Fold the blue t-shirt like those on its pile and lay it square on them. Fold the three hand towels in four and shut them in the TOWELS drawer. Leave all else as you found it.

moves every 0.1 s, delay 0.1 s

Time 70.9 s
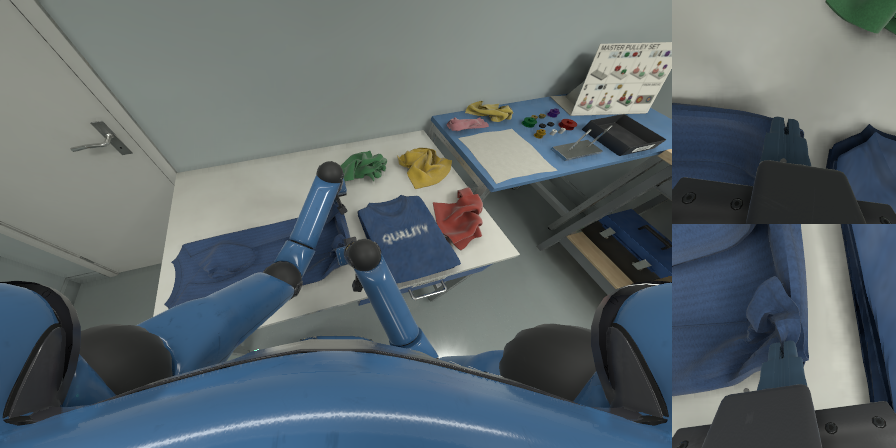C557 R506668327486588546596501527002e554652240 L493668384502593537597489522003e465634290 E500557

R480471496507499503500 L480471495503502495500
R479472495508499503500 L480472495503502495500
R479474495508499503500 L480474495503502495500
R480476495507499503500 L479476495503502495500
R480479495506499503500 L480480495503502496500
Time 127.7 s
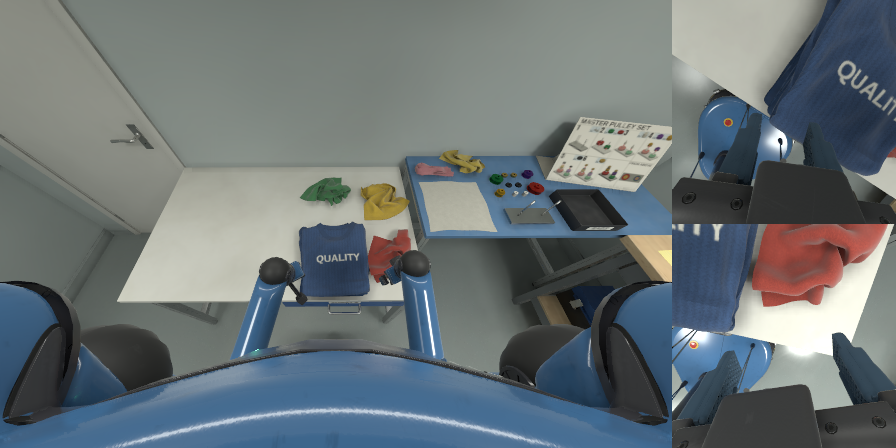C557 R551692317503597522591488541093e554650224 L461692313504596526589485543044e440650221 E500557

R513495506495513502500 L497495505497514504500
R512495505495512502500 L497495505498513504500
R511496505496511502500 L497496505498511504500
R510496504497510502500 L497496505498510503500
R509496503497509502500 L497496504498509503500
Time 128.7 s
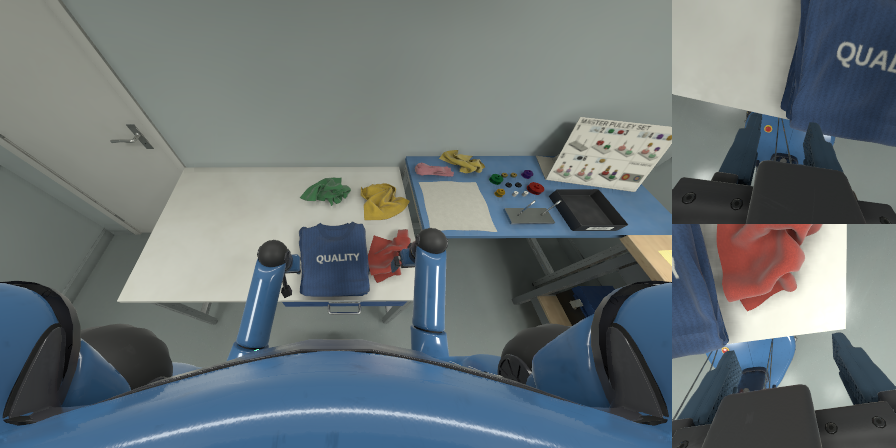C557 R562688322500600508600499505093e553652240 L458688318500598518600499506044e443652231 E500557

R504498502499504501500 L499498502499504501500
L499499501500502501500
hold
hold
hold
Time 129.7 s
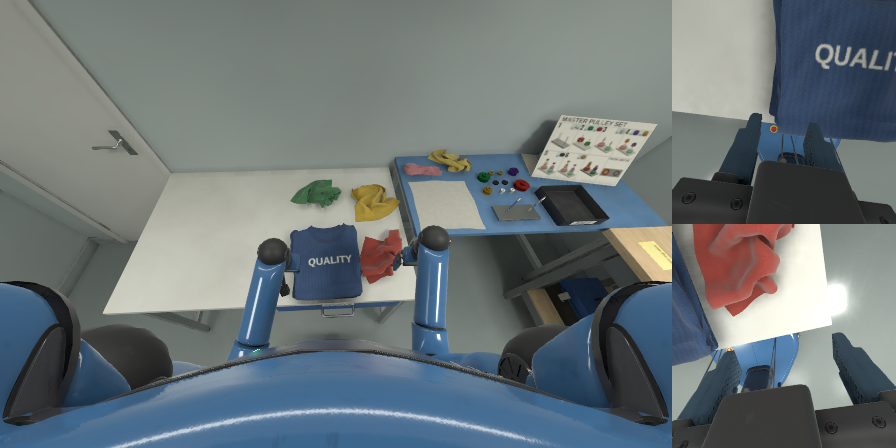C557 R565687323501600507600499501093e554652244 L460688319501598518600499502044e445652232 E500557

B529450443
B530449441
B528450443
B525455449
B521465458
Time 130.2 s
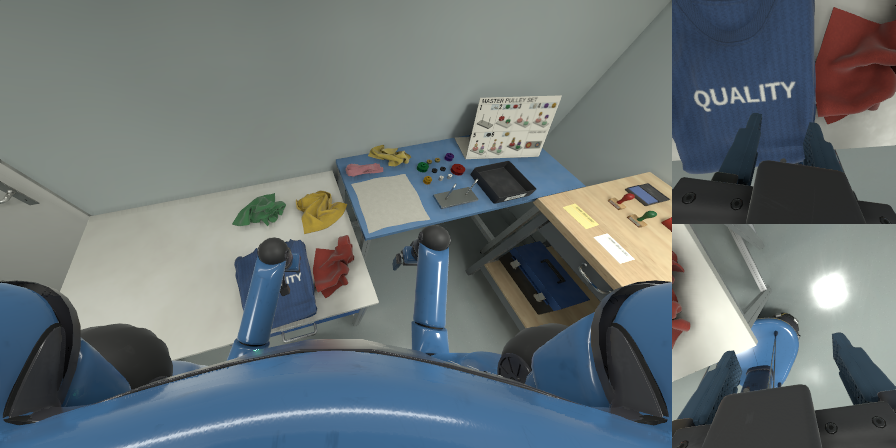C557 R563688322499600506600501501093e549652240 L458688318499599517600500502044e440652229 E500557

B515476470
R496498498500500499500 B508487484
hold
hold
hold
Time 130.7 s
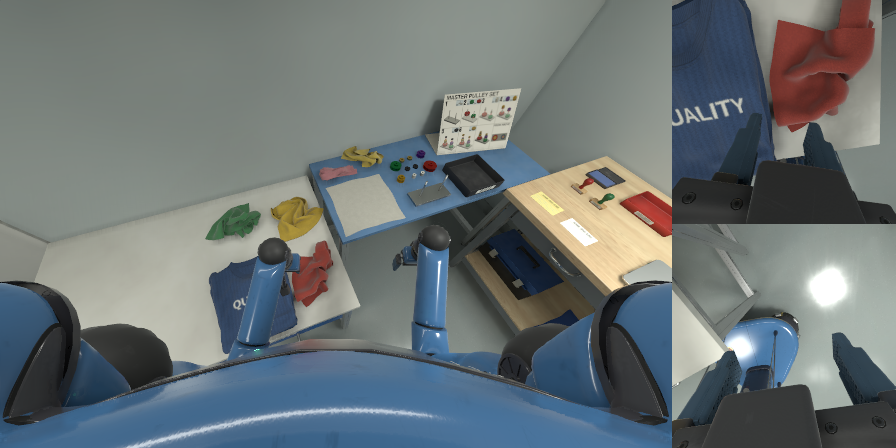C557 R563688322500600506600500501093e552652242 L458688318499598517600500502044e443652232 E500557

hold
hold
hold
hold
hold
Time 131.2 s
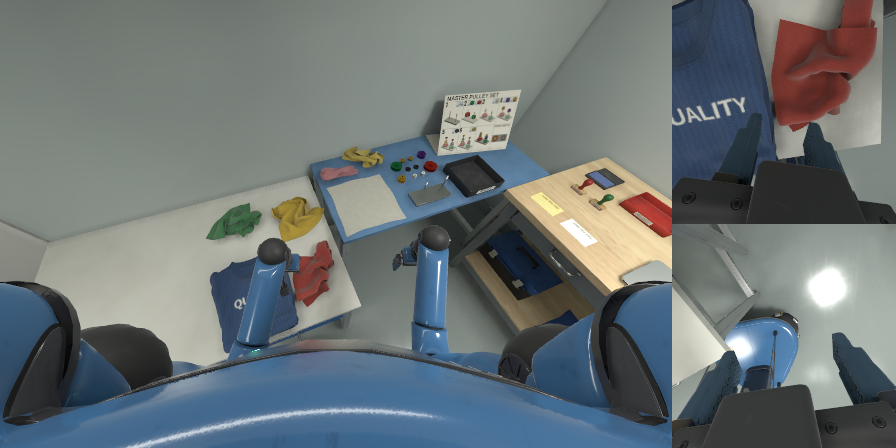C557 R563688322500600507600500501093e552652242 L458688318500598517600500502044e443652232 E500557

hold
R497499499500500500492
R493500498500499500500 L499500503
R489500498500498500500 L499500507499500500500
R485500498501497500500 L499501509
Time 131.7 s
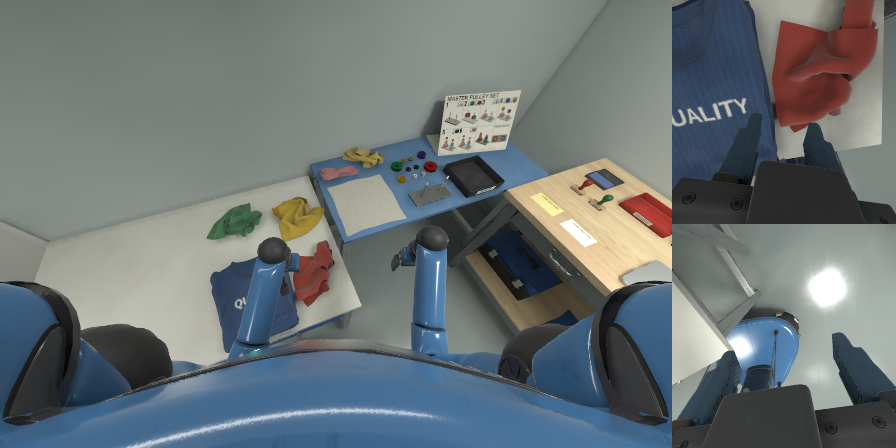C557 R561688322500600507600500502093e553652242 L458688320500598517600500501044e444652233 E500557

R483500497501496501500 L499501510
R480500496501496501492 L498501510499500500500
R476501495501496500500 L497501511
R473502495501495500492 L497503513499500500500
R471502495501495501500 L497504515498500500500
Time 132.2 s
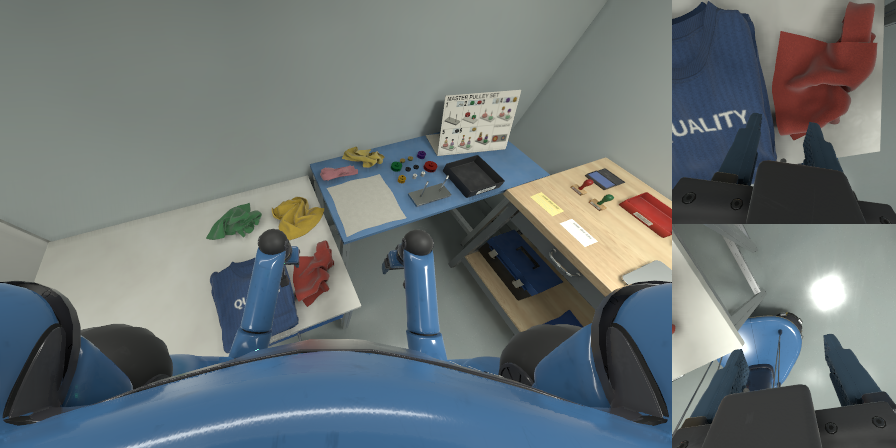C557 R550688320500600508600500509071e553652238 L457689325500599516600500502044e445652239 E500557

R468502494501494501492 L497504517498499500500
R466504493501493501500 L497505517498499500500
R463505493501492501492 L497507518498500500500
R460506493501491501500 L497508518498500500500
R458507492501491501492 L498510518498500500500
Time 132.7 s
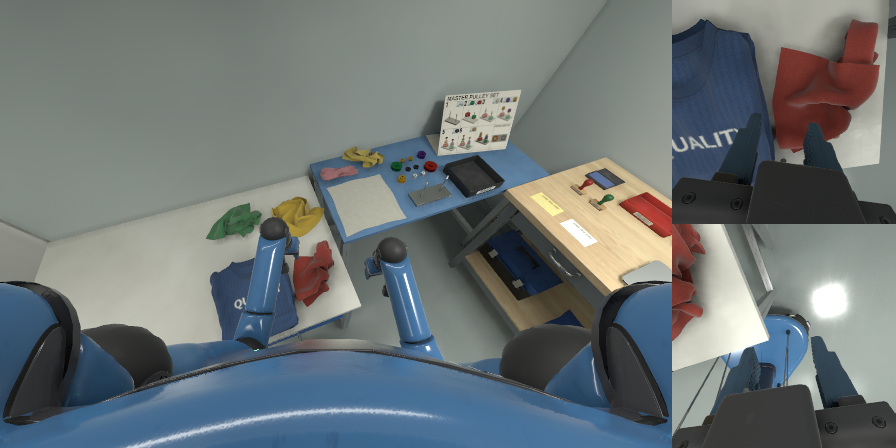C557 R531690316498599510597500522053e554652236 L455692335500599511600500502044e446652249 E500557

R458509492502491501500 L499511518498500500500
R458510492502490501500 L499512516497500500500
R458511492502489502500 L500513513497499500500
R459513492501489502500 L501514511498499500500
R462514493501490501500 L502514509498500500500
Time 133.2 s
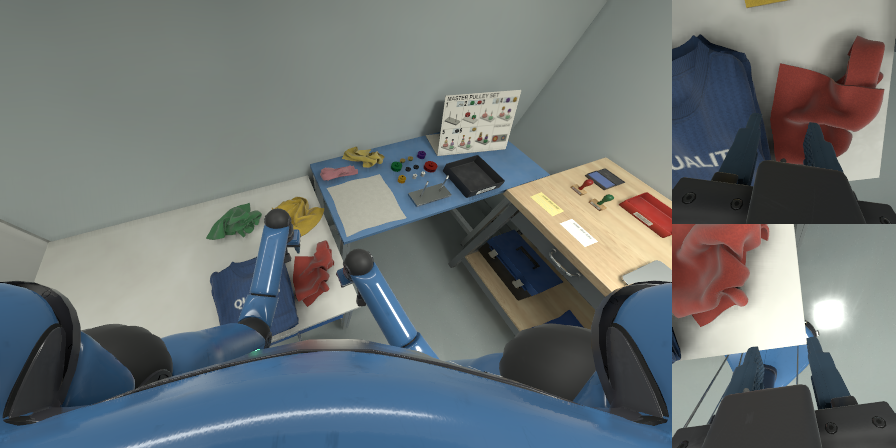C557 R508696311494599513592500540045e555652238 L454699343500600506600500503044e447650260 E500557

R463514493502490501503 L502516507
R466514493502490501500 L503518507499500500500
R469514494501491501500 L503519506499500500500
R472515495501491502500 L503519505499500500500
R475517496501492502495 L504519504499500500500
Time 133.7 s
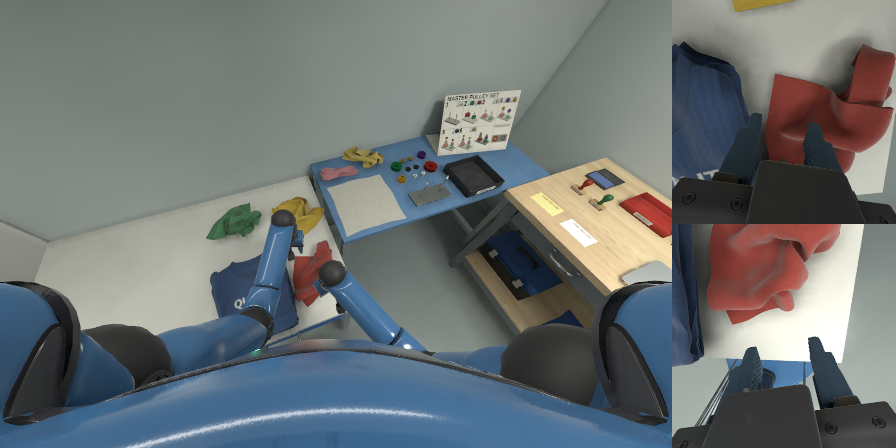C557 R490704308491599514583499556048e552652243 L456709347500600503600500503044e448648266 E500557

R478519496501494501500 L504518504499500500500
R482520496501495501500 L503517503
R485521497501495501500 L503515503
R487521497501495501500 L503514501499500500500
R489519497501496501500 L503513501
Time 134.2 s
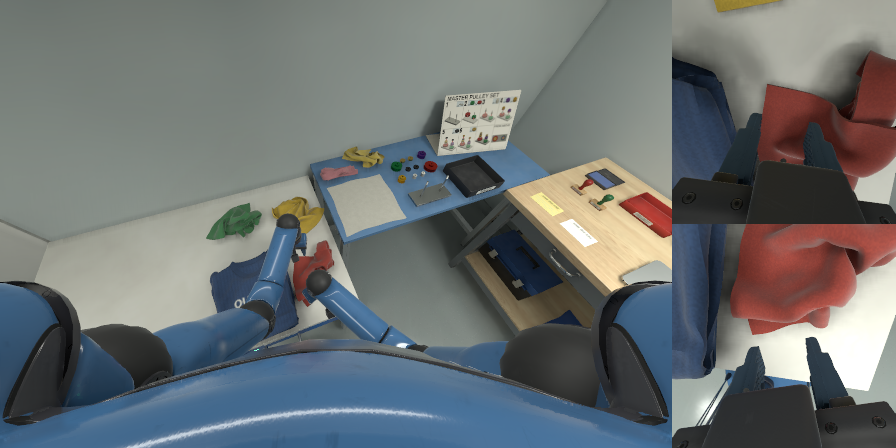C557 R479715306488598515576499565043e548652246 L458719349500600501600500503044e448647270 E500557

R491517498501497501500 L503511501
R492515499500497501500 L502509501
R493513499500497501500 L501508501
R494511498 L501508500
R497507498500499500500 L501505500499500499500
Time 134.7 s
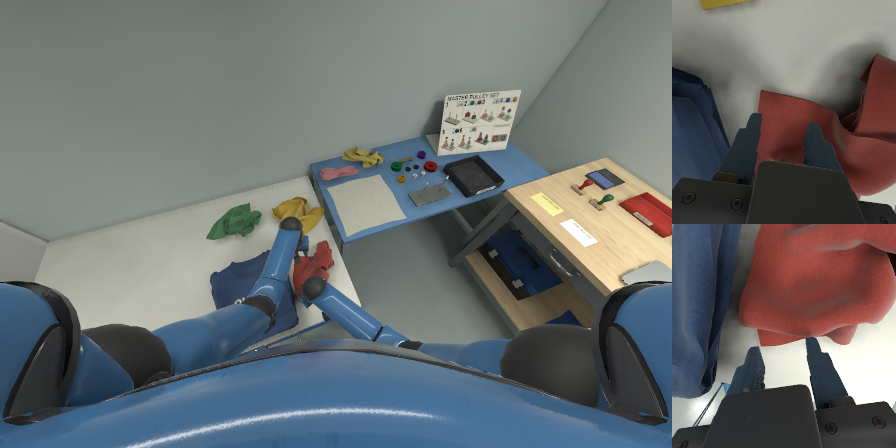C557 R474724305486598515572500570043e545651248 L459725350500600501600500503044e449646272 E500557

hold
L500499500500500500500
R500499500
hold
hold
L501499500
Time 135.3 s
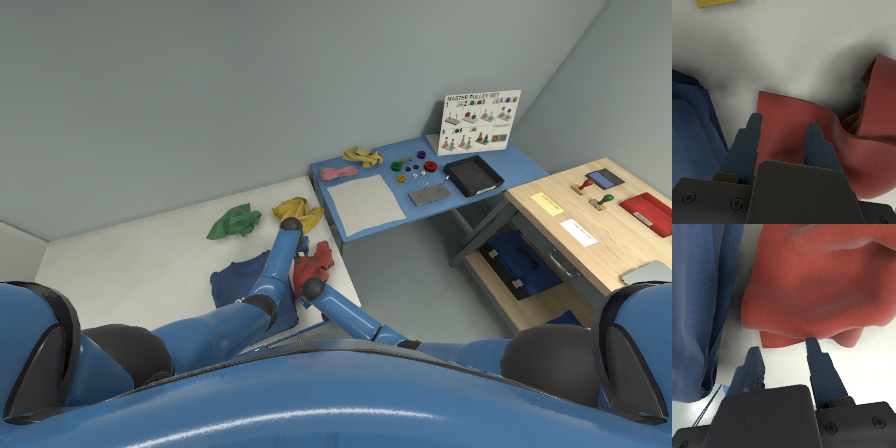C557 R474725304486598515571500570043e544651248 L459725350500600500600500503044e449646273 E500557

hold
hold
R501500500
hold
hold
R500502500 L500502500
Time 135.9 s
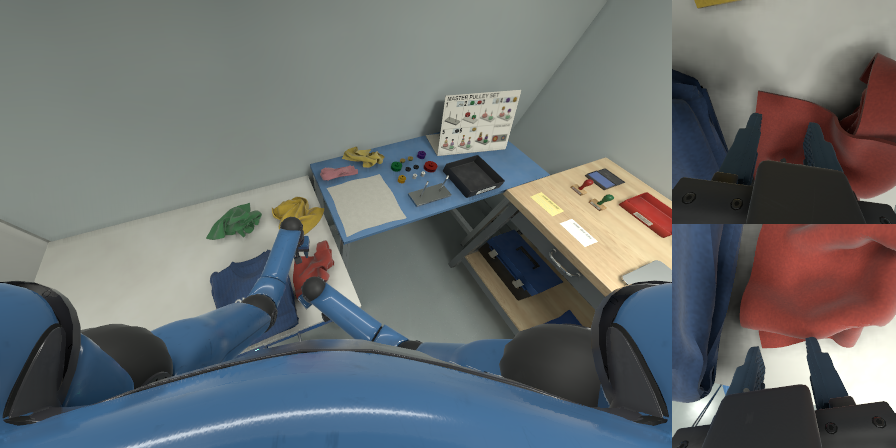C557 R474725304486598515571500570043e544651248 L459725350500600500600500503044e449646273 E500557

R500504500 L500505500
R500507501 L501508501
R500510501501500501500 L501511501
R501512500 L500513501500501500500
R502513500 L500514501
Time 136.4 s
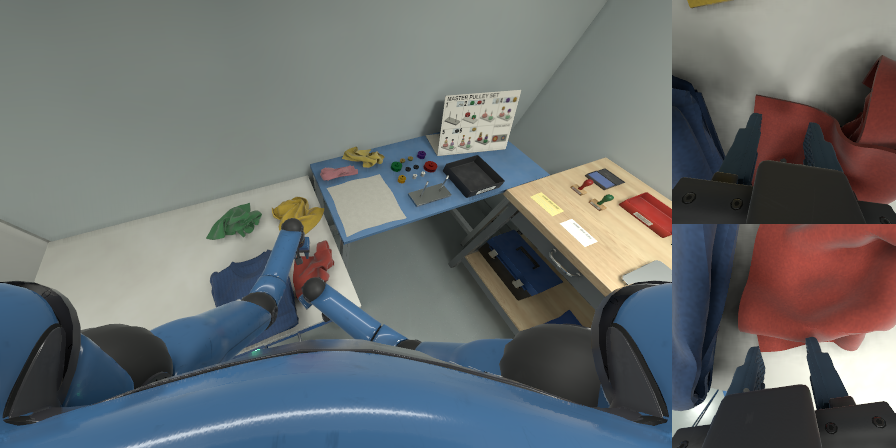C557 R474728305485598515571500570043e544651248 L459729350500600500600500503044e450645275 E500557

R501513500 L501513501
R501511500 L501512501
R500508500 L500509500
R500505500 L500506500500501500500
R500502500
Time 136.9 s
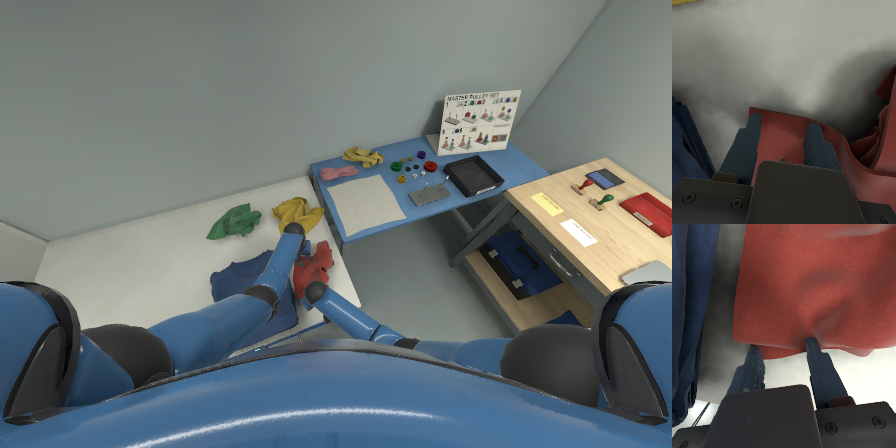C557 R474735305485598515571500570043e543651249 L460736350500600500600500502044e450643279 E500557

hold
L500500500
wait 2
R500501500
R500502500 L500501500
R500502500 L500503500
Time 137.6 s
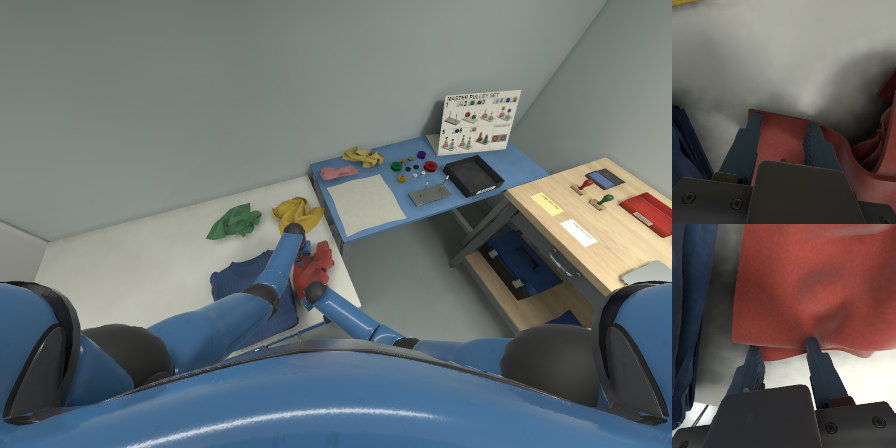C557 R474736305485598515571500570043e543651249 L460736351500600500600500501044e450643279 E500557

R500503500 L500504500
R500503500 L500505500
hold
R500503501
L500504500
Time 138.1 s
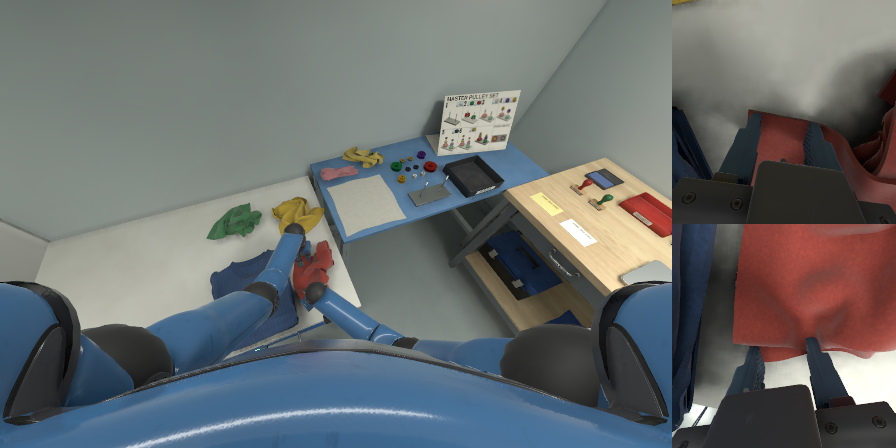C557 R474736306485598516571499570043e542651250 L459737352500600500600500501044e450643281 E500557

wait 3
R500503500499500500497 L500503500500500500497
L500503500500500500496
L500504500500500500508
R500503501499500500508
R500503500499500500497 L500503499500500500497
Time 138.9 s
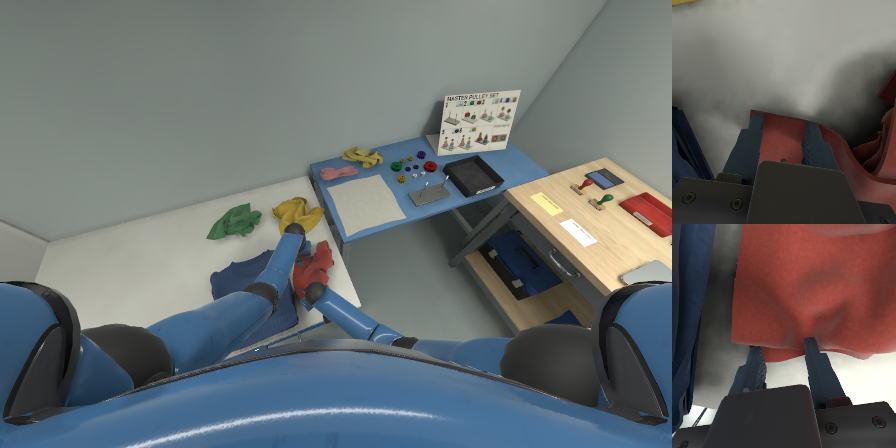C557 R474736305485598516572499570040e542651250 L459737351500600500600500501040e450643281 E500557

R500504500
hold
R500503500499499500496
L500504499500500500497
R500504500499500500497
